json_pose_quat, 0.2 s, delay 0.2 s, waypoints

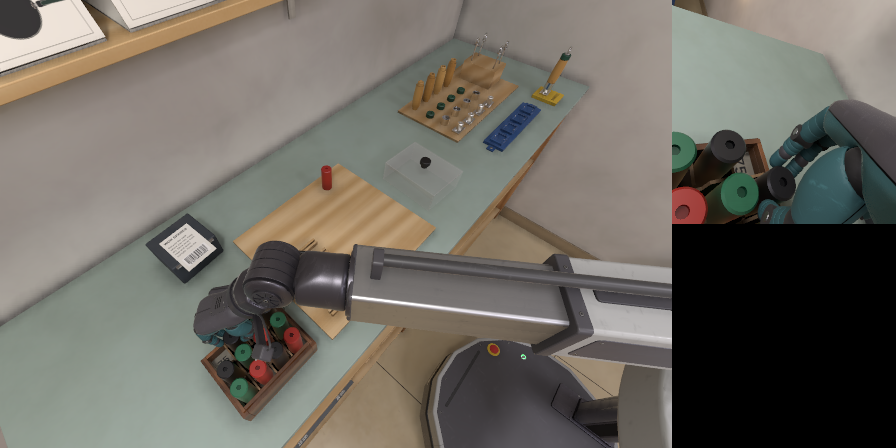R 689 486 965, -3 2 -100, 73 68 -1, 29, tips 15 25 122, 24 69 123, 6 69 123, -8 28 65, -17 31 56. Base. Camera 438 480 1538, 39 -43 -81, -74 -67 0
{"arm": {"position": [0.689, 0.486, 0.965], "rotation": [0.018, -0.398, -0.917, -0.001], "gripper": 0.029, "thumb": [0.015, 0.025, 0.122], "index": [0.024, 0.069, 0.123], "middle": [0.006, 0.069, 0.123], "ring": [-0.008, 0.028, 0.065], "little": [-0.017, 0.031, 0.056]}, "base": [0.000, 0.000, 0.000]}

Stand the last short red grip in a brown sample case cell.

{"arm": {"position": [0.698, 0.463, 0.994], "rotation": [0.018, -0.394, -0.919, -0.001], "gripper": 0.046, "thumb": [0.015, 0.016, 0.122], "index": [0.024, 0.078, 0.123], "middle": [0.006, 0.078, 0.123], "ring": [-0.009, 0.029, 0.071], "little": [-0.017, 0.031, 0.065]}}
